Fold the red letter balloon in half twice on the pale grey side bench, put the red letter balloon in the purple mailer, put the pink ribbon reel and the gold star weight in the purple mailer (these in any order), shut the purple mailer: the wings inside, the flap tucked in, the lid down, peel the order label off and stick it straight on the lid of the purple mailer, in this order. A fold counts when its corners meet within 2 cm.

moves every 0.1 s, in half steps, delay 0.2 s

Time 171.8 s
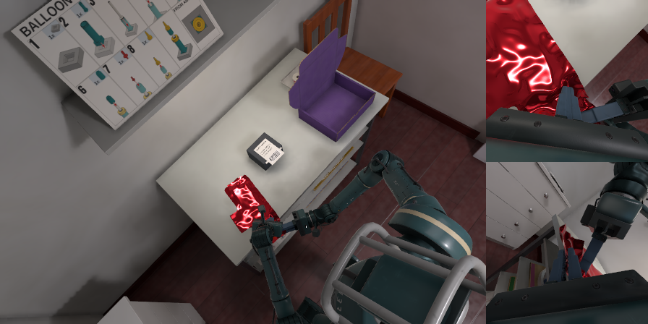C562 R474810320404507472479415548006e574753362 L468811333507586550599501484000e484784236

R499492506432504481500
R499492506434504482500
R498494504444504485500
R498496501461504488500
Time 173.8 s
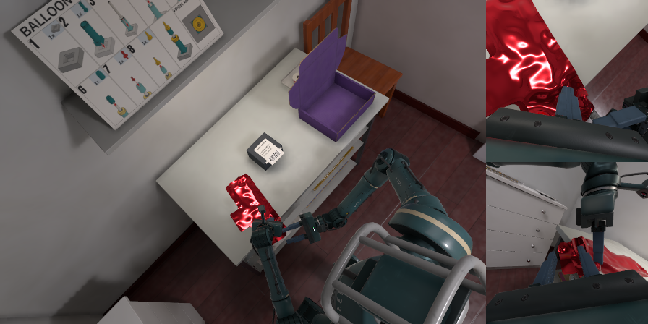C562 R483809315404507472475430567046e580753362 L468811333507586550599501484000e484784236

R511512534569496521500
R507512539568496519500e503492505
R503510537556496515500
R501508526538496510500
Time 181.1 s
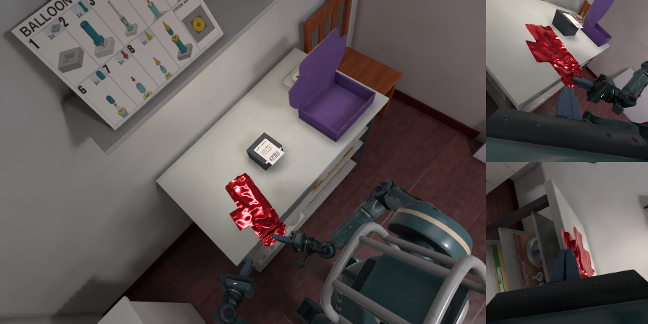C562 R470812315406519529486403520002e578775342 L451793291534544583591463482000e490789202

L514524507498500465500
L514524510497498463500
L514524510497498463500
L513524508499500462500
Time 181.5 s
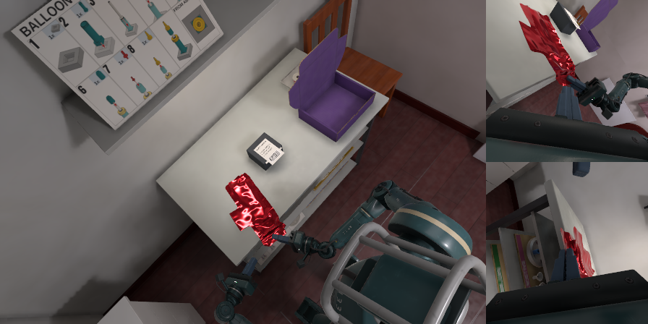C562 R470812315406519529486403520002e578775342 L453798293545535583578440483000e491789205

L513524508499500462500
L511524509498498465500
L511524509498498465500
L510522508499500467500
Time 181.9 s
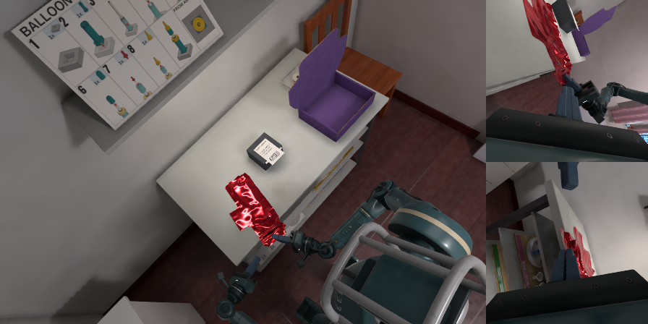C562 R470812315406519529486403520002e578775342 L456803295552522583560421484000e492789209

L506512506498500479500
hold
hold
L502502499500500500500
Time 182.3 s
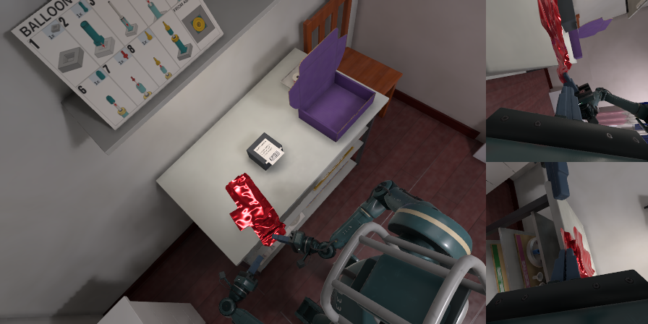C562 R470812315406519529486403520002e578775342 L458806296554514583546413485000e492789211

hold
R500500500500500500512 L500500500
R500504500502500503500
R500508500505500504519
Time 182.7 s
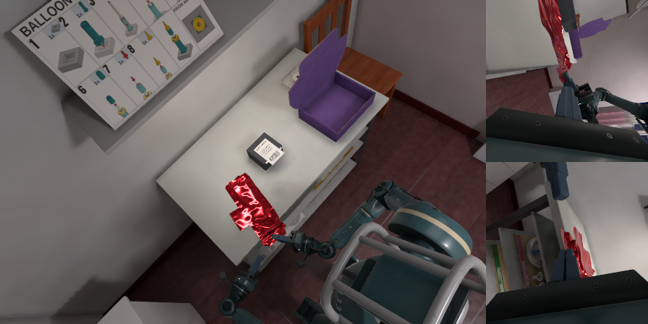C562 R470812315406519529486403520008e578775342 L458806296554514583546413484000e492790211

R500510500507500503500
R500508500508500504518
R500508500506500506500
R501508497506500506515
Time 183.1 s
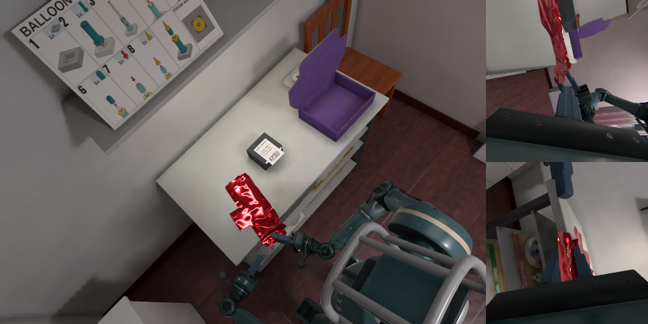C562 R470814315406515530489402516035e577776340 L458806296554514583546413484000e492790211

R504508492508500504500
R512508485508500504500
R520504469508500504500
R528502459510500508497
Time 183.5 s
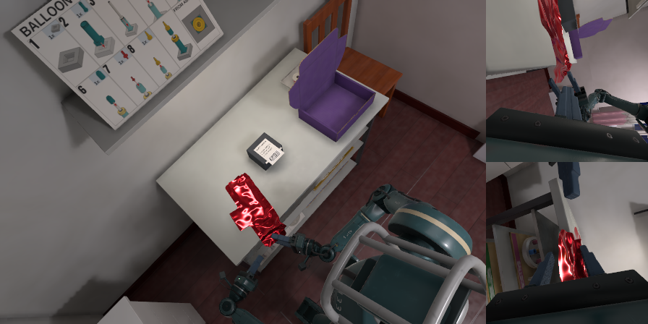C562 R471816314405510531493401511050e577778338 L458806296554514583546413484000e492790211

R531502471514500510500
R523502492514500510500e502504496
hold
hold
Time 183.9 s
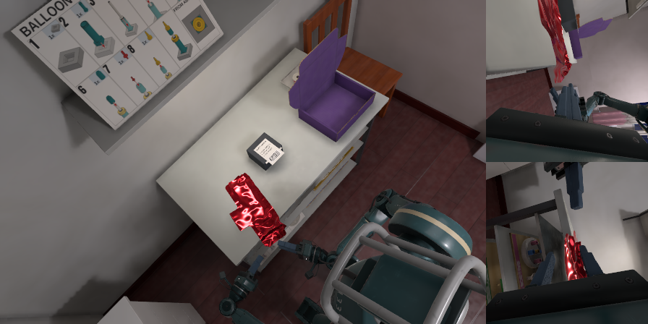C562 R477816308405502531499400502047e579780335 L458806296554514583546413484000e492790211

hold
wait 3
R508492504502500499493
R517484510503500501494
R524476518504502502500
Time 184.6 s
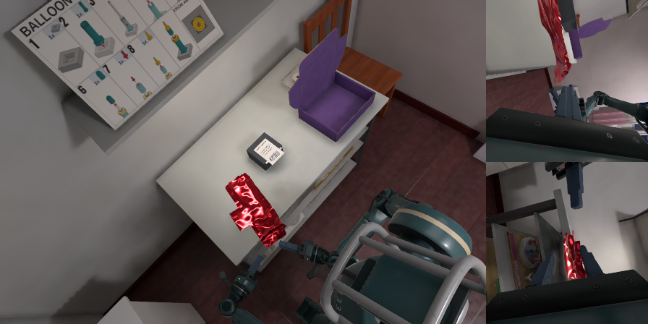C562 R477816308405501531499400501047e579779336 L458806296554514583546413485000e492790211

R526472521505502504500
R518480519513500508500
R508490519522500514497
R501496519527500518500
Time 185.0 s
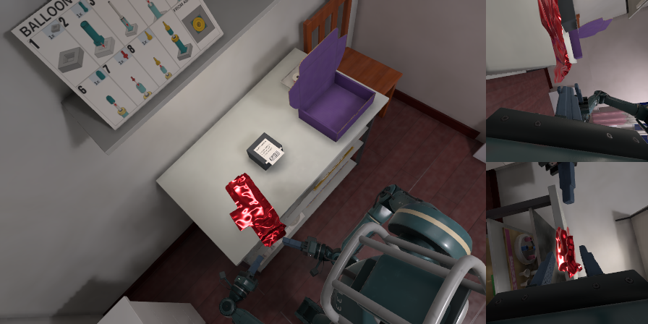C562 R482811312405498532501400498041e584777339 L458806296554514583546413484000e492790211

R498496518528500520500
R497502514526500516500
R498508511521500513500
R497514507517500510500
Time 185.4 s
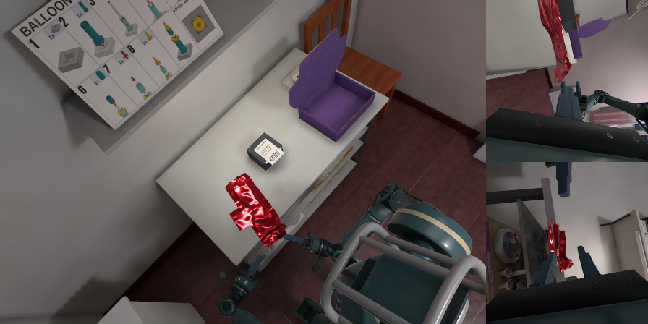C562 R482810316407480529514403479040e580778338 L458806296554514583546413485000e492790211

R498516504510500508500
R498512501505500504500
hold
hold
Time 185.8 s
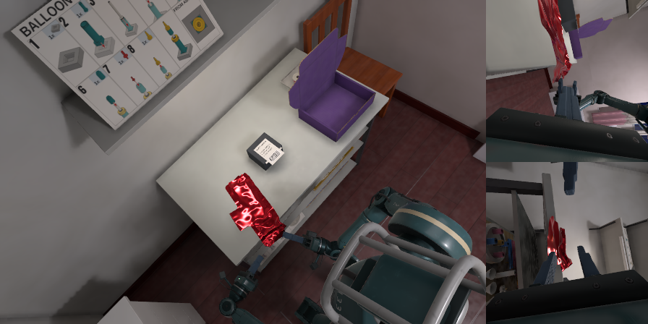C562 R481813317408471527520407469040e577779336 L458806296554514583546413485000e492790211

hold
hold
R492498510504500502500
R486494519508500504497
R484492523509500506500
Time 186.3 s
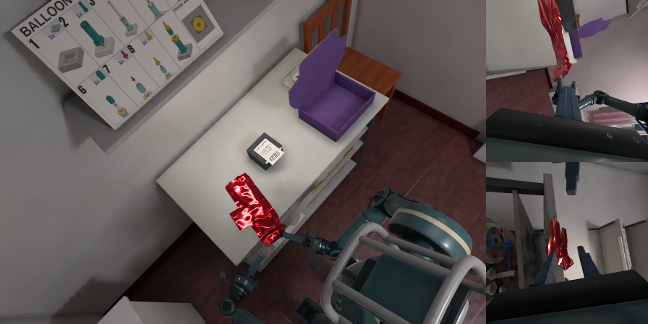C562 R481813318408470526521408468040e577779336 L458806296554514583546413484000e492790211

R486492522508500504495
R486490519508500504500
R488486518508500504496
R490486517508500504500
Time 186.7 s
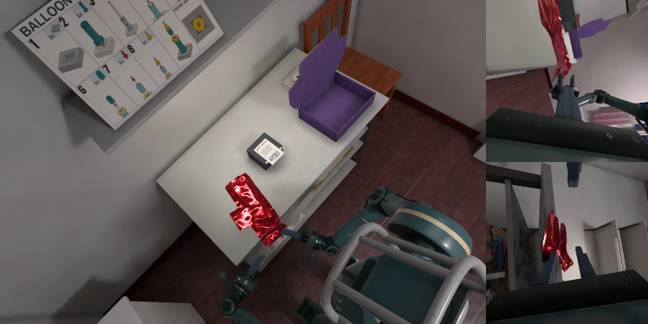C562 R477811322410465524525411462033e574778337 L458806296554514583546413485000e492790211

R490488517506500506500
R492492510
R498496504501500502500
hold
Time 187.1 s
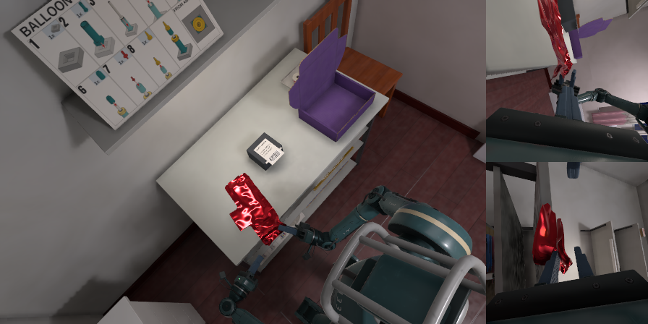C562 R475809325411461523528413458029e572778338 L458806296554514583546413485000e492790211

R500500500502500499493
R500502500
R500502500500500500500
hold
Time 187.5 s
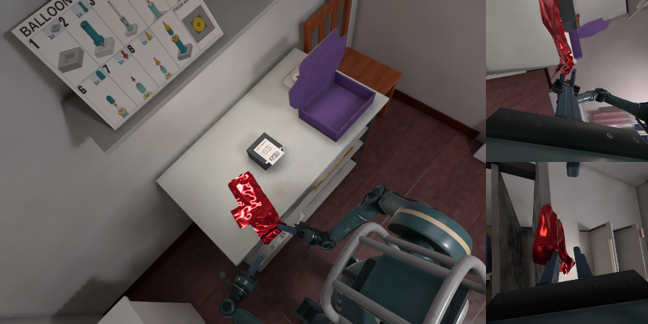C562 R475809326411461522527414458022e572777338 L458806296554514583546413484000e492790211

hold
R500500500500500500493
hold
R500502500500500500494
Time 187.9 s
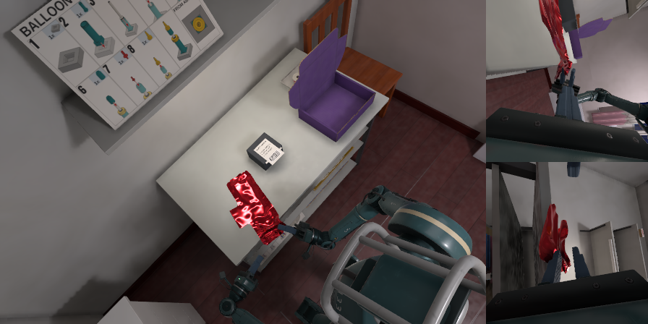C562 R475809326411461523528414458015e572778338 L458806296554514583546413484000e492790211

hold
R498502501
hold
hold
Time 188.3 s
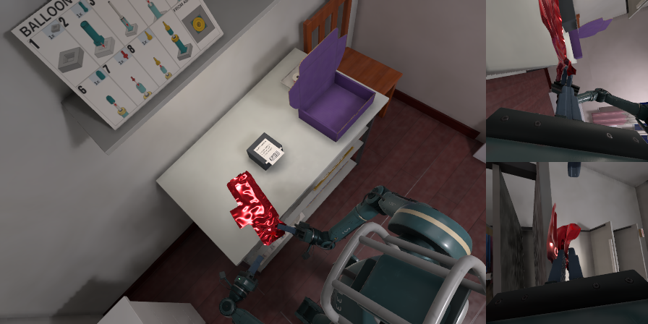C562 R475809326411461523528414458007e572778338 L458806296554514583546413484000e492790211

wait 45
R500500500500500500495
hold
hold
R500502500
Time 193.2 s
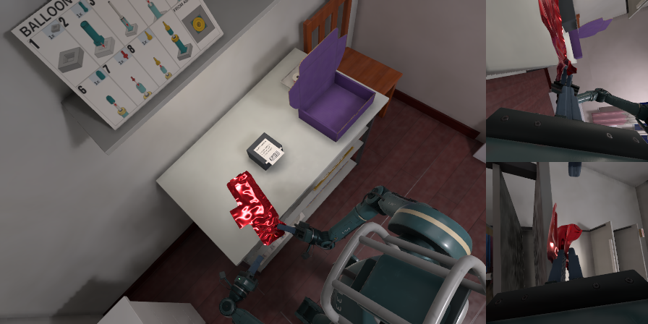C562 R475809326411461523528414458002e572778338 L458806296554514583546413484000e492790211

hold
hold
hold
hold
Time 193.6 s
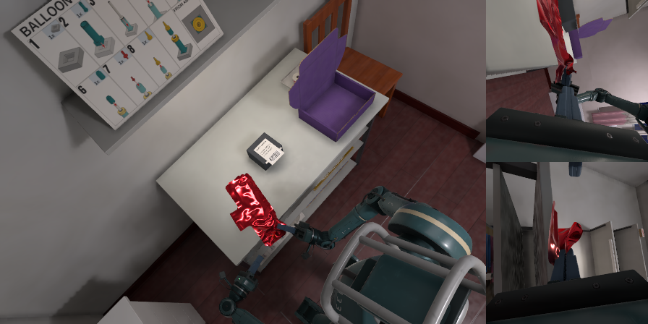C562 R475809326411461523528414458002e572778337 L458806296554514583546413484000e492790211

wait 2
L501494504506506513500
L503486508511512527500
L504482509514514534500
L504482509514516534500
L502482511514516534500
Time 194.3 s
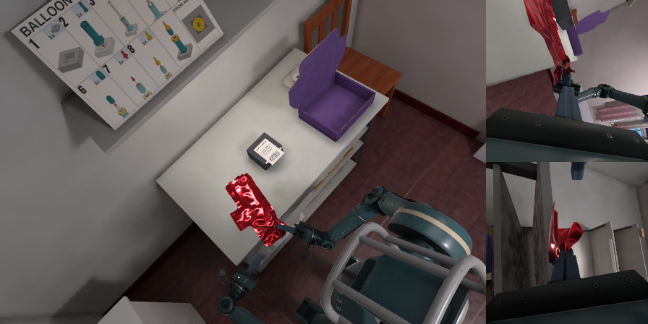C562 R475809326411461523528414458002e572778337 L458804297557518580558422476000e490789212

L501482509515514533500
L502482511515514533500
L502484511514514534500
L502484511512514533500
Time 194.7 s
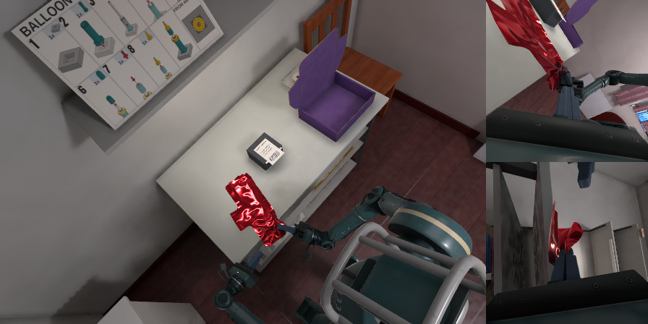C562 R475809326411461523528414458002e572778337 L459800299561524576572442461000e486789213

L501482509514516532500
L501484509514516532500
L501484509514514534500
L502484511514514534500
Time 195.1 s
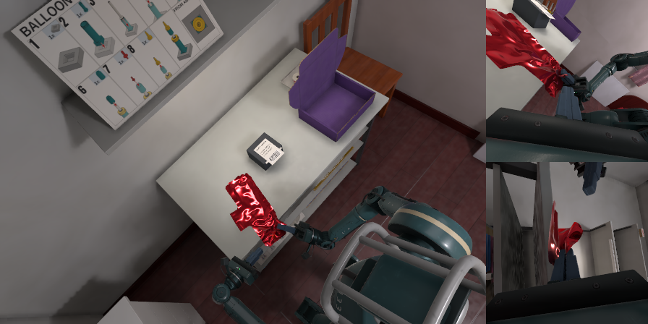C562 R475809326411461523528414458002e572778337 L459797301562532571578465448000e482788214

L501484512512514533500
L503484515514516532500
L506486523511516531500e487494521
L519496545502518528500
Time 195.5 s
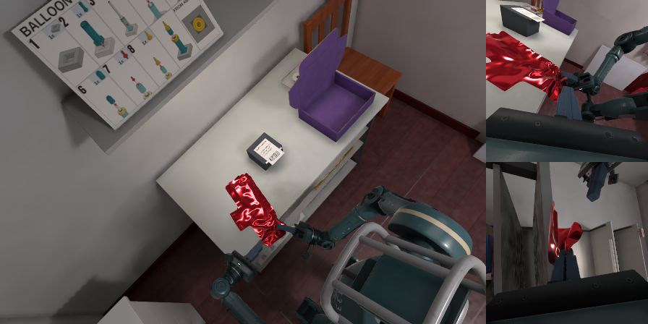C562 R475809326411461523528414458002e572778337 L459793304561541568577490437000e478786215

L528504570492520524500
L536512589486522522500
L539514594483520518500
L537520583485518517500
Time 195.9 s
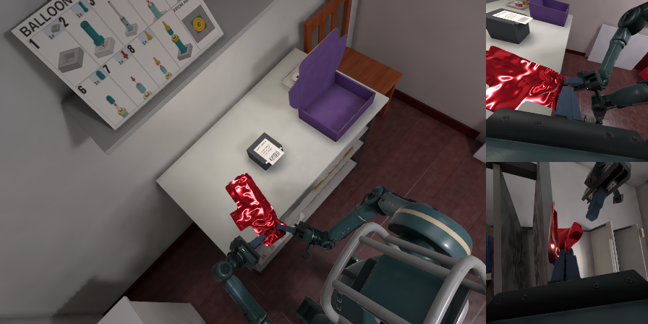C562 R475809326411461523528414458002e571778337 L464794317562554557568501426000e473783227

L535526570488514515500
L528536549491506511500
L522540529494502506500
L512528514498500504500
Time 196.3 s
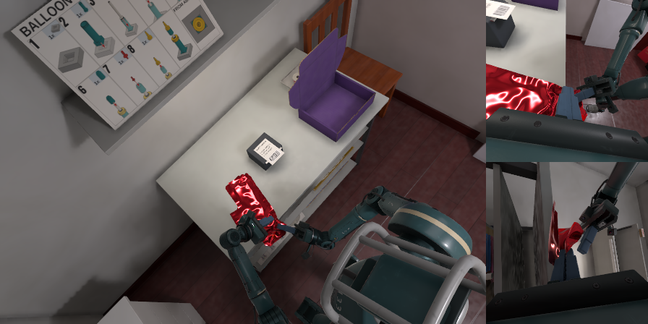C562 R475809326411461523528414458002e571778337 L471799332561566545560500420000e471777241

hold
hold
hold
hold
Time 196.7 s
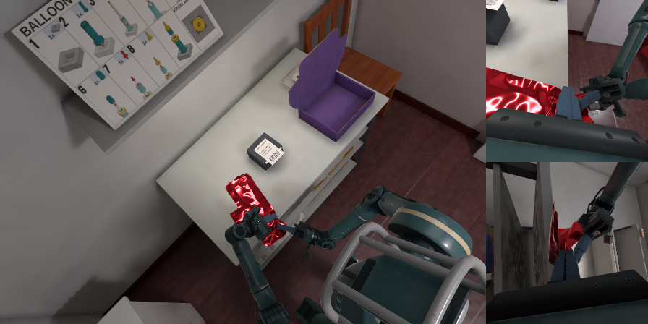C562 R475809326411461523528414458002e571778337 L473803334559567544560500420000e472777243

R502502499488500493500 L501510502
R502504499479500487500 L502520503
R502504499474500484500e520490518 L504526502
R502504499473500482500 L504524502
R502504499473500482500 L501522502
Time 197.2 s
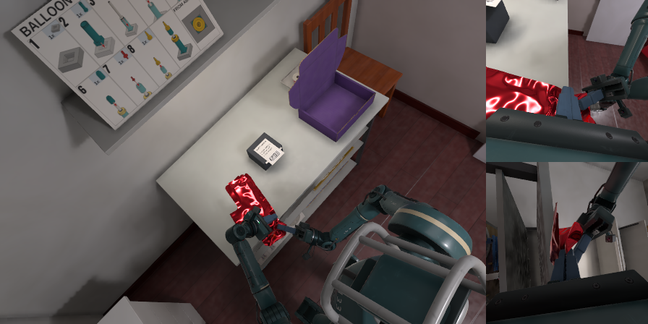C562 R475810326409468526522408467002e575777340 L473806335560567544560500420000e473777243

R501504497472500480500 L500520500
R501502497470500481500 L499518498
R501502497469500480500 L499518498
R500502500469500480500
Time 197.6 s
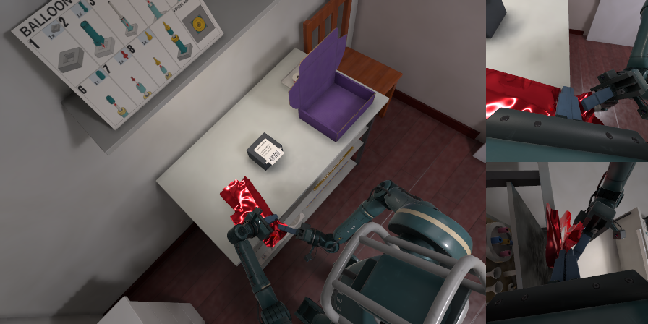C562 R476811325406487531509401486002e580775343 L474809335560567545560500420000e474778243

R500500500469500480500
R500498500468500481500 L499508498
R500498500469500480500e509482520
R500496500469500480500
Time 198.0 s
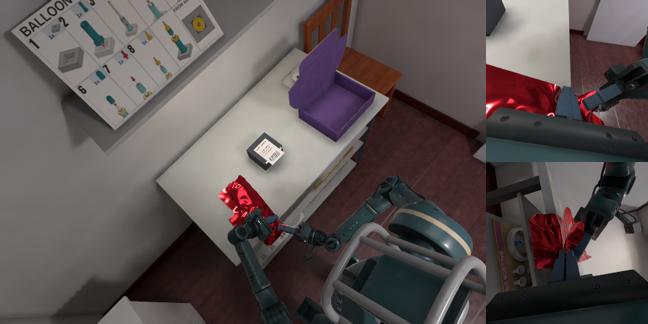C562 R476810325405509531494401509002e584772346 L474810335560566545560501420000e474778243

R501498497469500480500
R501498497479500487500
hold
hold
